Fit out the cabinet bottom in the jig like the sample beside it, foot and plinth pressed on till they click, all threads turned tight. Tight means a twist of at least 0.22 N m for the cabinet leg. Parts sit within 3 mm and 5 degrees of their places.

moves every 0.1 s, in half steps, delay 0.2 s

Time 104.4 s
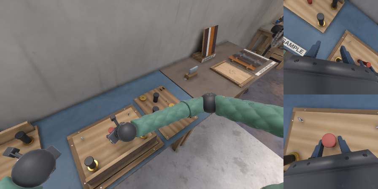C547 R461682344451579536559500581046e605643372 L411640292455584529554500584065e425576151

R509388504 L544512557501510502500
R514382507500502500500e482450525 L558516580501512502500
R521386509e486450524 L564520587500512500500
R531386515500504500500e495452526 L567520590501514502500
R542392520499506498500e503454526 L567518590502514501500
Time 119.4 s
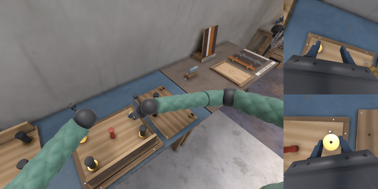C547 R490681377456582536563500578051e638641382 L427660349463582544577500564065e418597203

hold
R502496499
hold
R500498500
R494498508
R483500515
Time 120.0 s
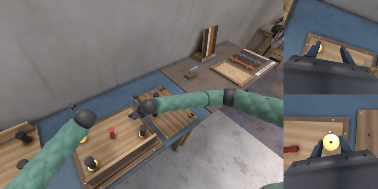C547 R490680377456582536563500578051e638641383 L427660349463582544577500564065e418597203

R471502524
R464506530
R471506524
R485508512
R495512505
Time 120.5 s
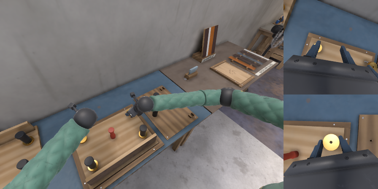C547 R484682382456583536563500578051e634640382 L427660349463582544577500564065e418597203

R500516500
R504522499
R503526497
R502526499
R502524499
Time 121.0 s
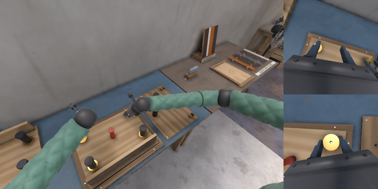C547 R482686384456582536563500577051e632642381 L427660349463582544577500564065e418597203

R502514499
hold
hold
R504498499500500500514 L504496499500500500495
hold
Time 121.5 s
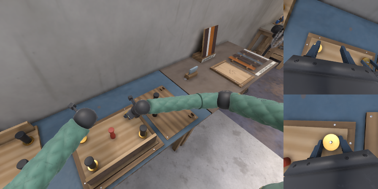C547 R482692384456582536563500578051e632644379 L427660349463582544577500564065e418597203

hold
hold
R502488499 L509496502499498498500
R502476499 L522498507499496496500
R513460503 L545500515499494490500
